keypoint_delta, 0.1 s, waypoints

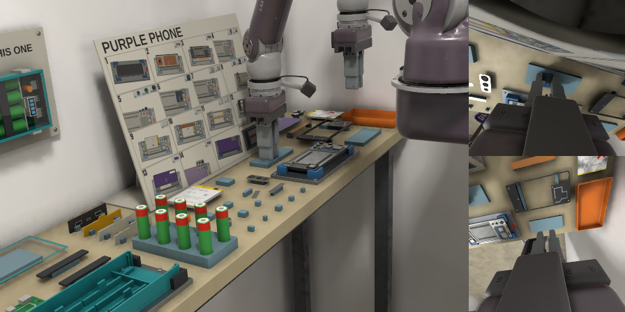R 247 267 1289, 0 100 -1, 56 0 83, 12. L 45 372 1159, 0 100 1, 46 -1 89, 20. Base. Camera 394, -2 31 95, 100 7 0

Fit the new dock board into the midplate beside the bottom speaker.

R500500499500500502500500502 L500490500496501493504501507 B500500500
